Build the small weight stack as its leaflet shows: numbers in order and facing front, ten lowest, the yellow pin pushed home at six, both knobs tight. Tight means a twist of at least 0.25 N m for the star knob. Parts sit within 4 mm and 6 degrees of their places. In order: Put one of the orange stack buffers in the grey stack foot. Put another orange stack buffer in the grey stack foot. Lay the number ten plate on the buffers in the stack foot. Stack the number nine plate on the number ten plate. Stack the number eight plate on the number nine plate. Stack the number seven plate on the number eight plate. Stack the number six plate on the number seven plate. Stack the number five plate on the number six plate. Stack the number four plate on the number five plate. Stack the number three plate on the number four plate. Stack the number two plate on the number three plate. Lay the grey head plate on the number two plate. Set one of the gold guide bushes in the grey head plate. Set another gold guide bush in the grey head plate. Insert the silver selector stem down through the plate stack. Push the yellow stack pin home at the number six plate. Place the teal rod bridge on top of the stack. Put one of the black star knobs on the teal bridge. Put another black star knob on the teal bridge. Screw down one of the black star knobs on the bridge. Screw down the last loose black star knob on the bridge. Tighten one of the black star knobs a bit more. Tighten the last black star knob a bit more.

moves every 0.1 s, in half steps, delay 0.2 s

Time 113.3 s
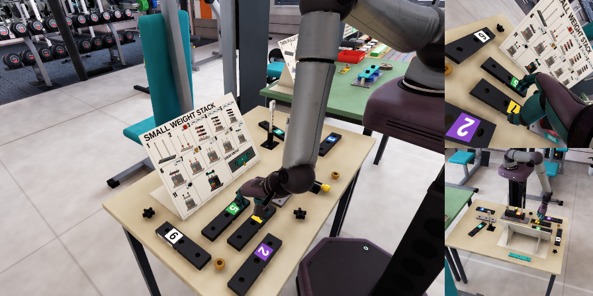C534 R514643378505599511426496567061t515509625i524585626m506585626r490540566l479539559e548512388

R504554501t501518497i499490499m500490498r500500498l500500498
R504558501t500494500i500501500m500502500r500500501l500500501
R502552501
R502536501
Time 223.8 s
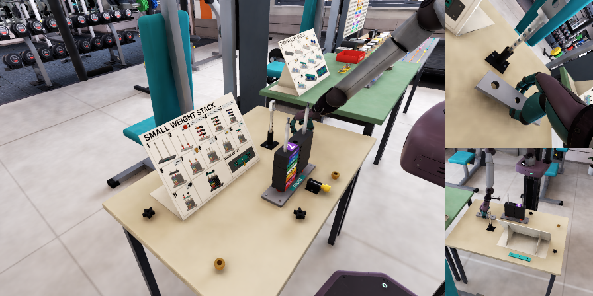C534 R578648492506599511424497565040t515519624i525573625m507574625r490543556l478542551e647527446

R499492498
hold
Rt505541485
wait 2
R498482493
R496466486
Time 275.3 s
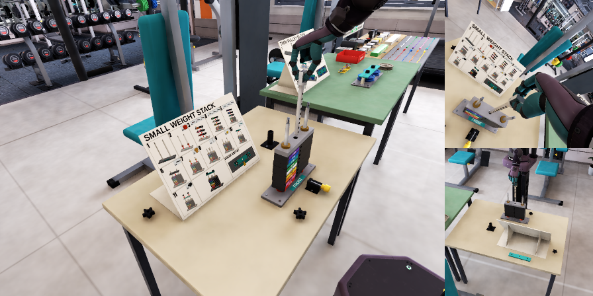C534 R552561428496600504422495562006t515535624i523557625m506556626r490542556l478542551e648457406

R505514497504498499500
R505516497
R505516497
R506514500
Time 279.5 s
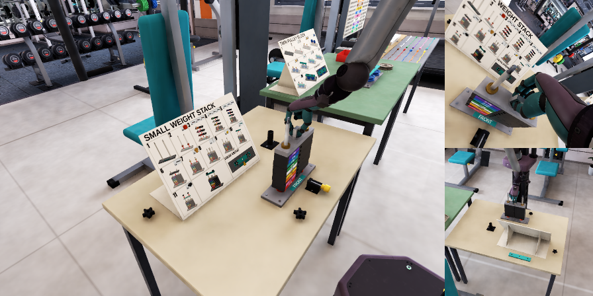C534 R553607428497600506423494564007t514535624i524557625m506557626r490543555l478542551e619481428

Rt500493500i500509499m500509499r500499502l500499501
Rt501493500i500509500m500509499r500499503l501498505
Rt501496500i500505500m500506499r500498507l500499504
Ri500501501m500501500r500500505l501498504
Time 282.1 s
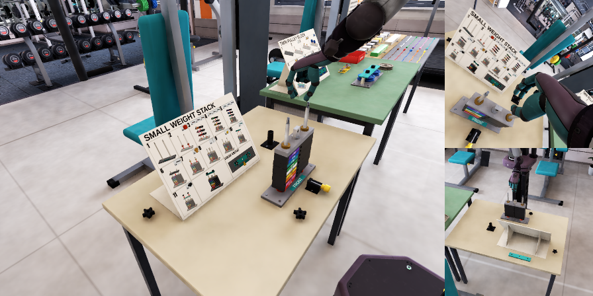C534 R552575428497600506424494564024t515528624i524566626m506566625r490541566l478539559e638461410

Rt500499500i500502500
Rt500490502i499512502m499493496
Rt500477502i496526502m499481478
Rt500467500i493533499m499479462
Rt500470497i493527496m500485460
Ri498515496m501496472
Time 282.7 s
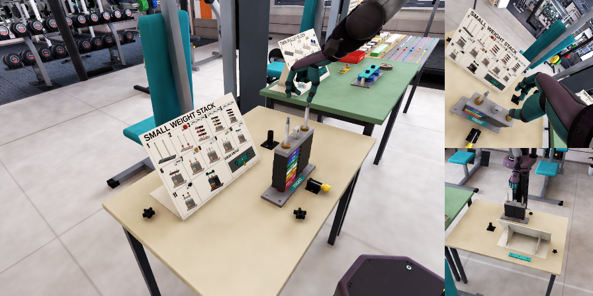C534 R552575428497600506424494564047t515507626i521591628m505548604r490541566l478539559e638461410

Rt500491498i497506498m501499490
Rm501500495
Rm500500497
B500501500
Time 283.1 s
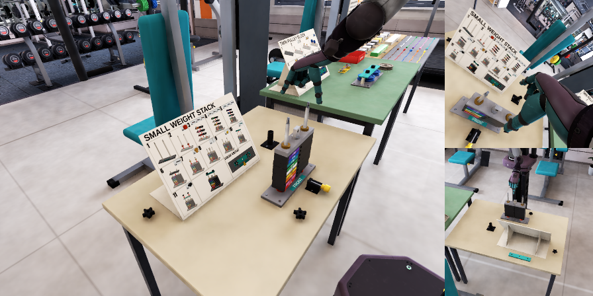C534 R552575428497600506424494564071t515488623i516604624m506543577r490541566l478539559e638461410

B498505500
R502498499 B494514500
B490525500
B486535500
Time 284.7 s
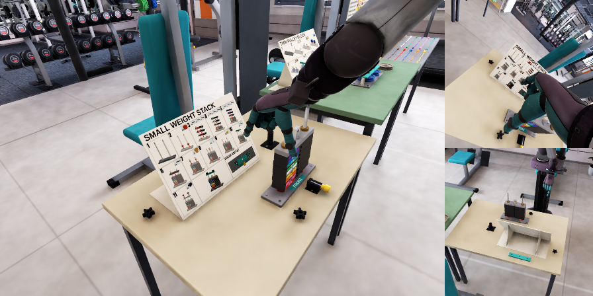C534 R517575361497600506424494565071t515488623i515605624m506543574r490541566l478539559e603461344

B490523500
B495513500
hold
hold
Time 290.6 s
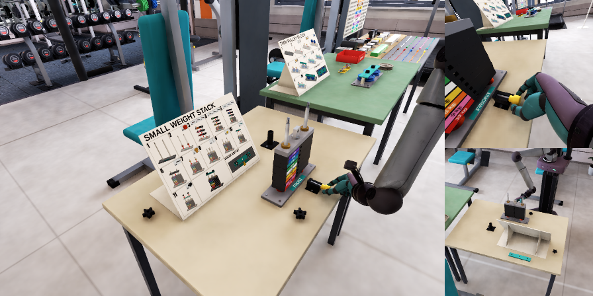C534 R581654410445571545563500578010t515530625i515565626m506543574r490540566l478539560e628545392

Rt501508497i501491497m500500497r500500497l501500497
R502500499i501492497
R505500495t501510498i501491498m500500497r500500497l501501497
R511498491t501509498m500500497r500500497
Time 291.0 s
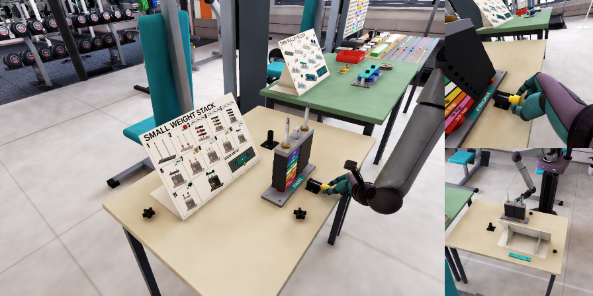C534 R581654410445571545563500578009t515530624i515564625m506544571r490540564l479539557e628545392

R517498484m500500497l501500498
R520492481m500500497r500500497l500500498
R522482481
R522468481m500500497r500500497l500500498
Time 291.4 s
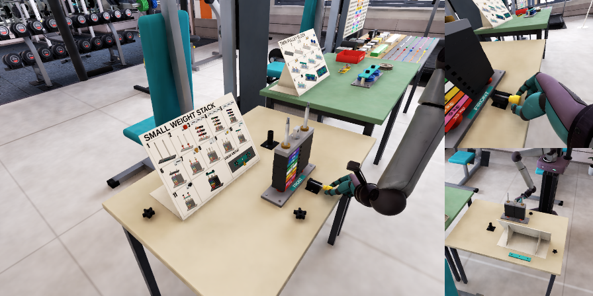C534 R583654408445571544563500578009t515530624i515564625m506544568r490540561l479540555e630545392

R521454483
R516452486m500500497r500501498l500501498
R513458491
R506472493
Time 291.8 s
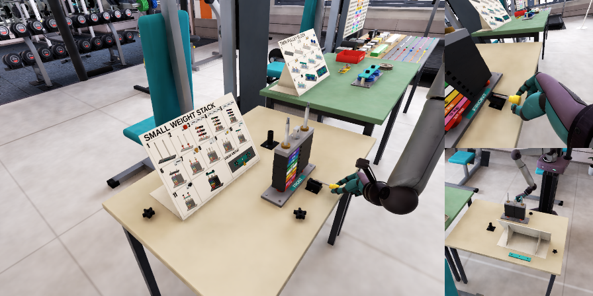C534 R586647406445571545563500578009t515530624i515564625m507544565r491540558l479540553e632539391

R504484495m500501499r499501499l500501499
hold
hold
Rr500502499
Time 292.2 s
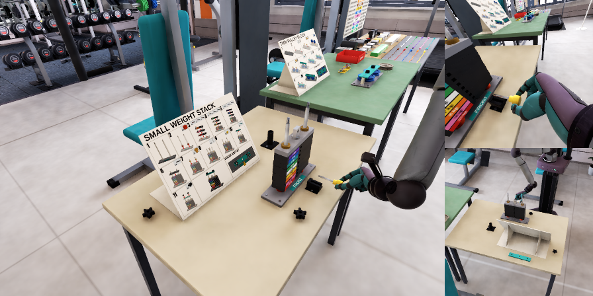C534 R587644405445571544563500578009t515530624i515564625m507545563r490541557l478541551e633536391

hold
R500498500
R493492502
R481482507
R461468512500502500500e487476501
R446456516
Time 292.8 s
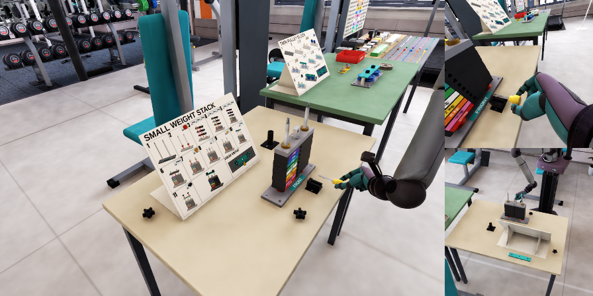C534 R587643405445571545563500578009t515530624i515564625m507545563r490543556l478541551e633536391

R441454518500504500500
R445460518
R461476512
R477490508
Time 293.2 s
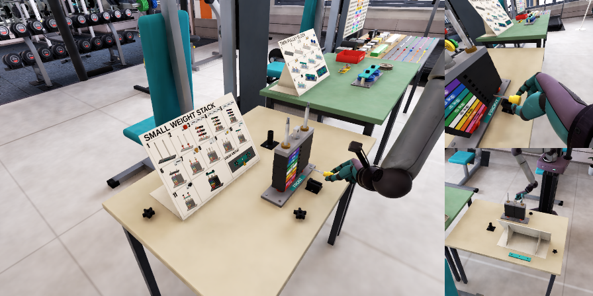C534 R577636409446571545565500576009t515530624i515564625m507545563r490543556l478541551e629530391

hold
R498500499
hold
hold
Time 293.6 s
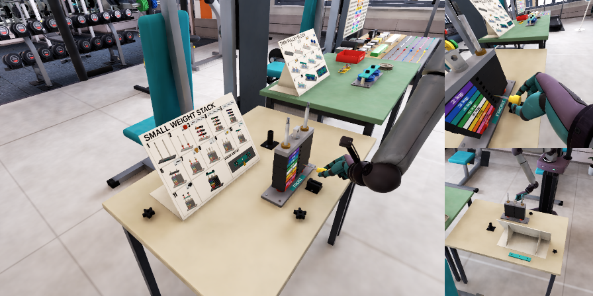C534 R574635410446571546565500576009t515530624i515564625m507545563r490543556l478541551e627529391

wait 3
R498498501
R495498503
R490498505502498501500
R488498507
R487498509
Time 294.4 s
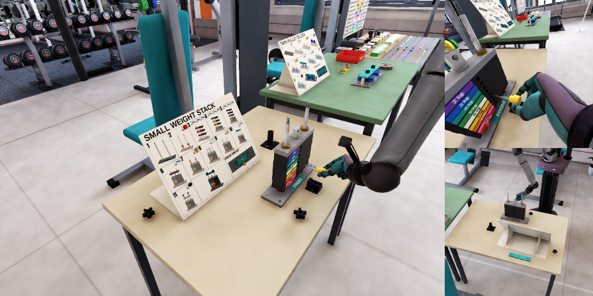C534 R573635410446571546564500576009t515530624i515564625m507545563r490543556l478541551e627529391

R487498509
R489498509
R490498507
R492500506
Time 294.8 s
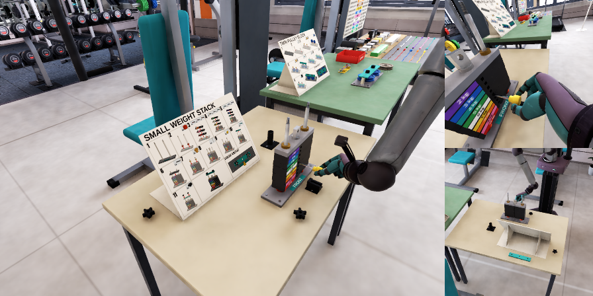C534 R571635412446570546564500577009t515530624i515564625m507545563r490543556l478541551e625529391

hold
hold
R500498500
hold
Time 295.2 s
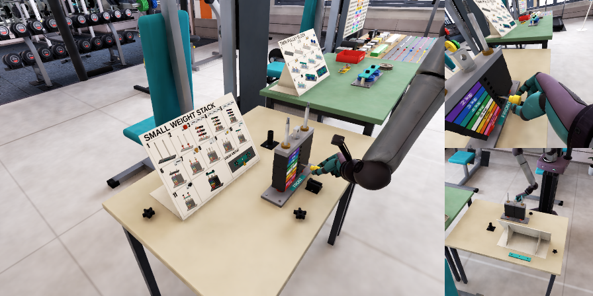C534 R570635413446570546564500577009t515530624i515564625m507545563r490543556l478541551e625529391

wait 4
R498498501t500514496i502486496
R493498504t501518494i503482494
R484498512t501519494i503482493
R479500517t502519494i503481493
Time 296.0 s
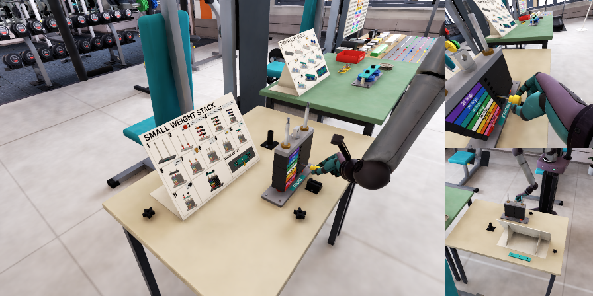C534 R569635414446570546564500577009t514530624i516564625m507545563r490543556l478541551e624529391

R473500521
R471498523
R473498521
R476498518
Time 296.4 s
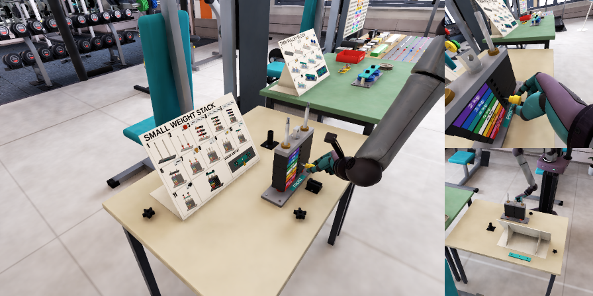C534 R566635417446570546564500577009t514530624i516563625m507545563r490543556l478541551e623529391

R482498513
R485498510
R490498505
R493498504
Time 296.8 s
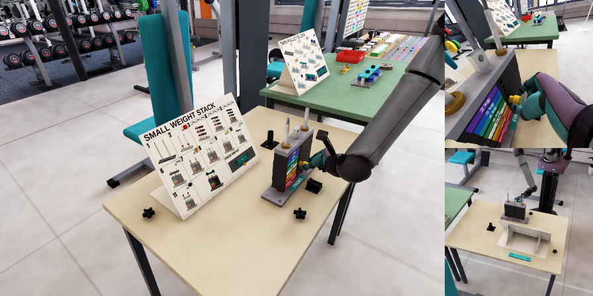C534 R561635420446570546564500577008t515531624i516563625m507545563r490543556l478541551e620529391

hold
hold
hold
R498498499
R501498498t503515496i502486496
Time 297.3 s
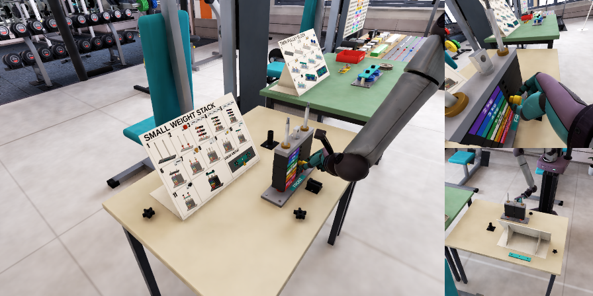C534 R561635421446571546564500577008t513531624i515563625m507545563r490543556l478541551e620529391

R501500496t501505499i501495499e510508501
Rt500499500i500501500e506506502
Rt500497500i500503500
Rt500495500i500504500
Rt500491500i500507500m500499505r500498504l500500503
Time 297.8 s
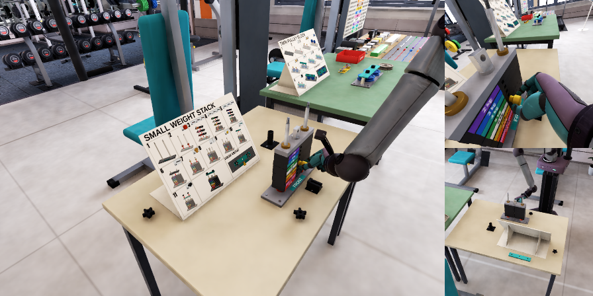C534 R561635420446570546564500577011t514529624i515566625m507545563r490543556l478541551e620530391

Rt501493500m500498507r500499503l500499503
Ri500503500m500498508r500498507l501498506
Rm500500506r500500504l500499504
Rm500501504r500500504l500500503
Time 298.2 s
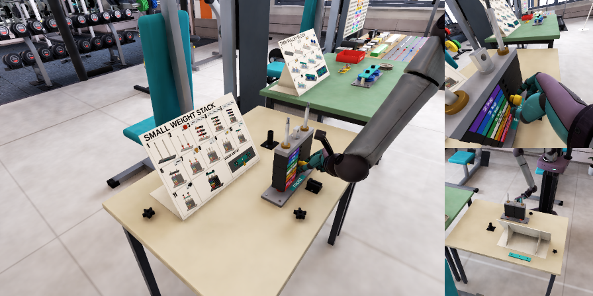C534 R561635420445570545564500577021t514521624i515573625m507543570r490541560l478540554e620530391

Rr500500502l500500502
Rr500500502
hold
Rm500500501r500500502l501500501
Rr500499501
R505496497r500499501
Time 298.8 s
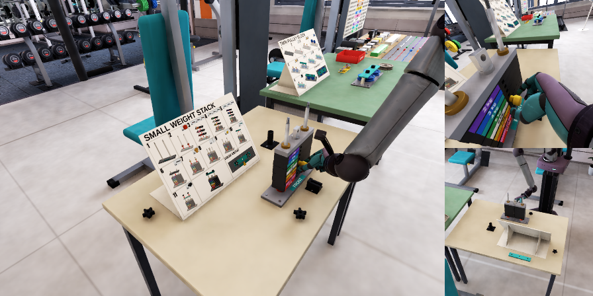C534 R561635420446570546564500577022t515521624i515572625m507544574r490541566l479540559e620530391

R509490492l500499501
R516478486
R525462478
R528438475
R527410477
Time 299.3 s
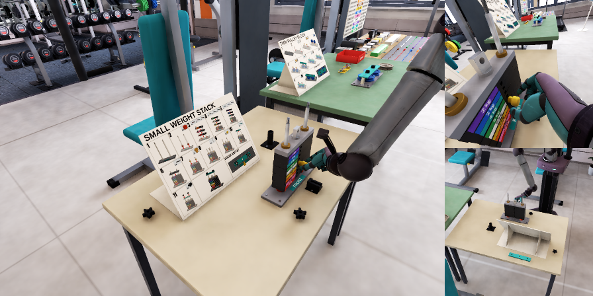C534 R563632419446570546564500577022t515521624i515572625m507544574r490540566l479539560e622527391

R521380483e537392471
R513358489e542370456
R508342494e542356439
R503336497e539348422
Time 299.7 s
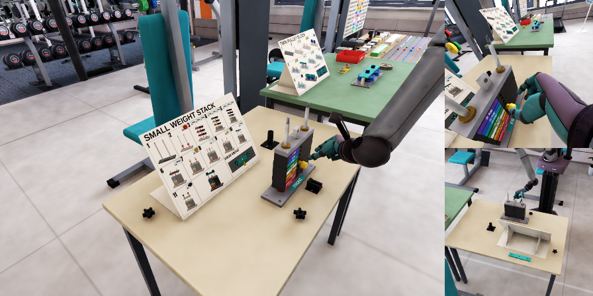C534 R567614416446570546564500577022t515521624i515572625m507544574r490540566l479539560e628510387

R501340498e534354410
R499354498e529370404
R499380498
R501414498
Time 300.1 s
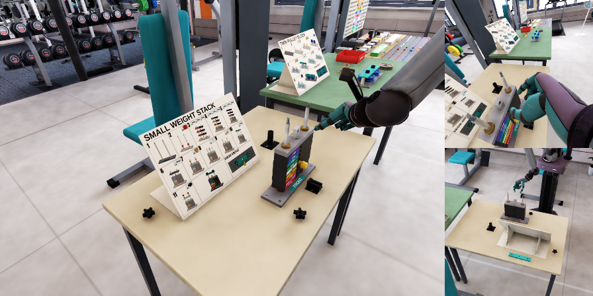C534 R567587415446570546564500577022t515521624i515572625m507544574r490540566l479539560e634485373

R501448498
R501474498
hold
hold
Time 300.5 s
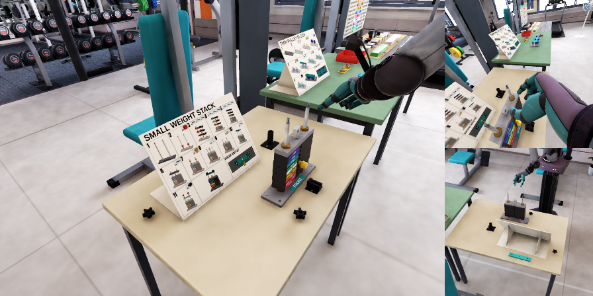C534 R567576415446570546564500577022t515521624i515572625m507544574r490540566l479539560e636476364

hold
R502498499
Rt500497501i500505501m499500504
Rt500487502i502515502m499504521
Rt500475501i506526501m498526543
Rt501472498i506525498m499551545
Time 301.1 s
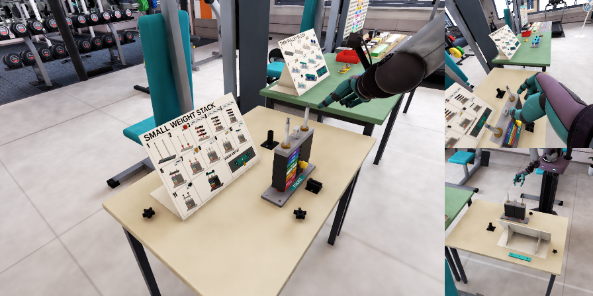C534 R567576415446570546564500577029t514517625i516578627m506543581r490540566l479539560e636475363

Rt501479497i506518497m499553529
Rm502539509
Ri502506498m502519500
hold
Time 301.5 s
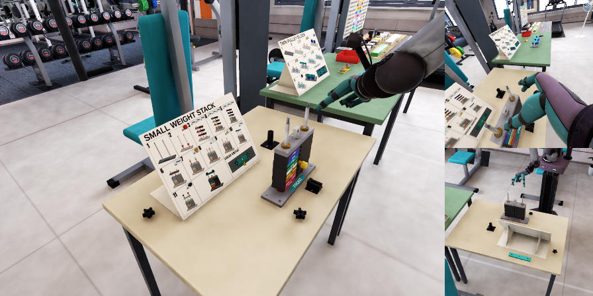C534 R567576415446570546564500577096t515489623i523603625m505598626r490540566l479539560e636475363

hold
B500504499
B499510496
B499518494
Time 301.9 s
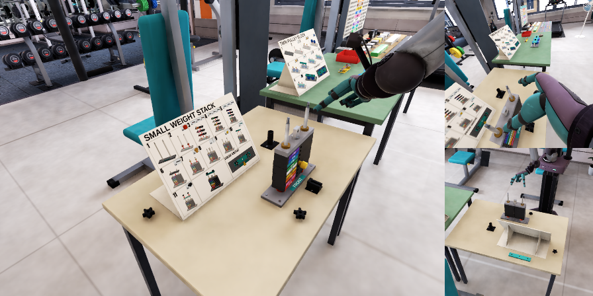C534 R567576415446570546564500577096t515488623i523604625m506606625r490540566l479539560e636475363

B498526491
B498533489
B497539486
B497545484
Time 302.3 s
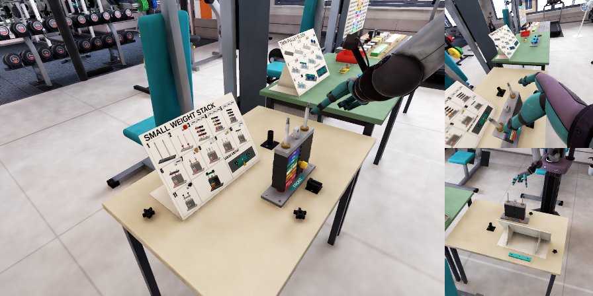C534 R563576410447570547566500575096t515488623i523604625m506606625r490540566l479539560e630475356

B497552482
B497557481
B497561479
B497565477
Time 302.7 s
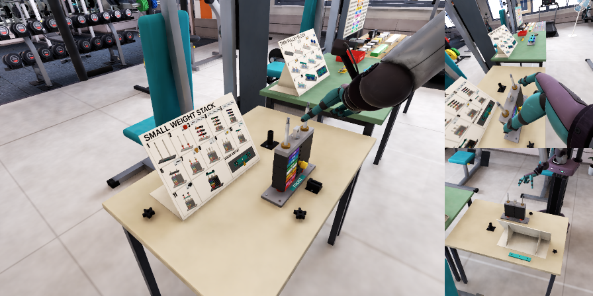C534 R553576399449570550570500572096t515488623i523604625m506606625r490540566l479539560e618475341

B496568476
B496571476
B496572475
B496573474
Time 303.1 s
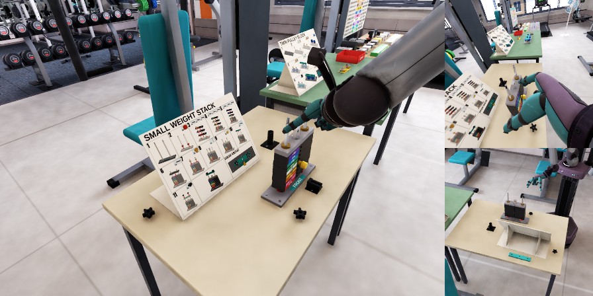C534 R539576385453570553574500567096t515488623i523604625m506606625r490540566l479539560e600475323

B496573474
B496573475
B497571475
B497569476
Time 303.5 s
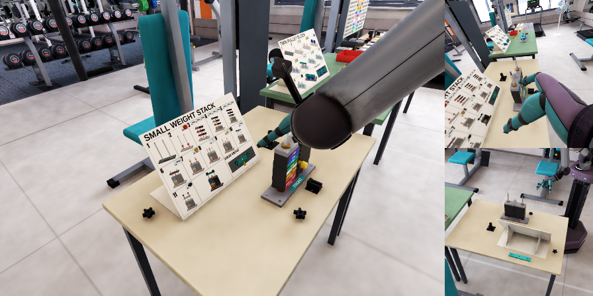C534 R523576370457570556579500561096t515488623i523604625m506606625r490540566l479539560e579475305

B496566477
B496562479
B497558480
B497553482
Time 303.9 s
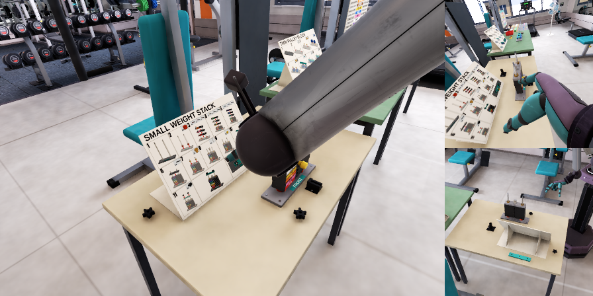C534 R508576359461570559583500555096t515488623i523604625m506606625r490540566l479539560e559475289

B497547483
B497540486
B498534488
B498527491
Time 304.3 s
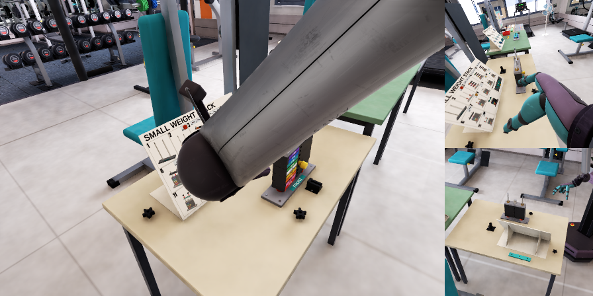C534 R497576352464570561586499551096t515488623i523604625m506606625r490540566l479539560e547475281

B499520493
B499512496
B500506498
B503505498
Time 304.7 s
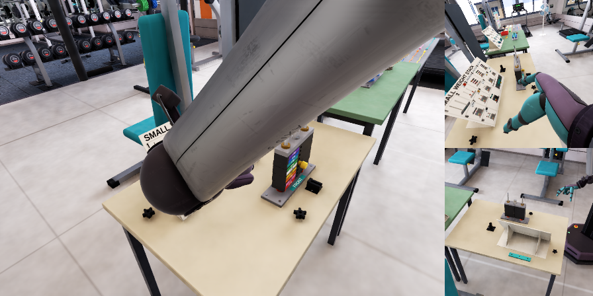C534 R490576348466570562587499549096t515488623i523604625m506606625r490540566l479539560e537475275

B508510495
B513518492
B519527488
R494498498500500500500 B524534485
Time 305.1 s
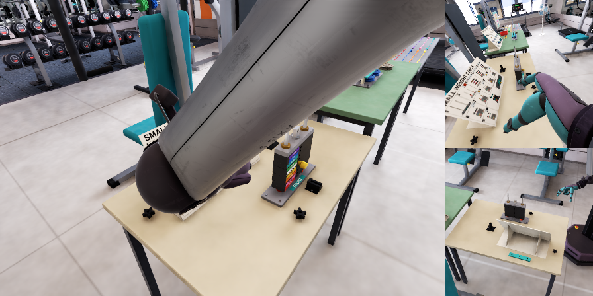C534 R489575349466570562588500548096t515488623i523604625m506606625r490540566l479539560e533475276

B529540482
B533545480
B536550478
R498500499 B538553477
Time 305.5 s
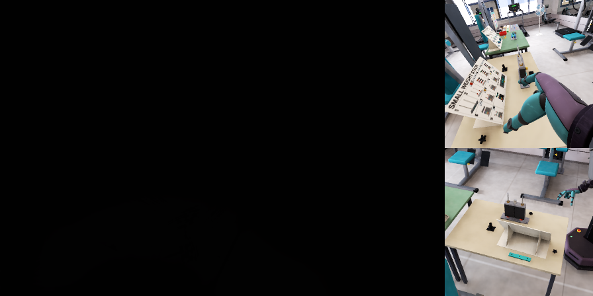C534 R476575356469570564590500543096t515488623i523604625m506606625r490540566l479539560e517475280

B540555476
B542556475
B542557474
B541556475
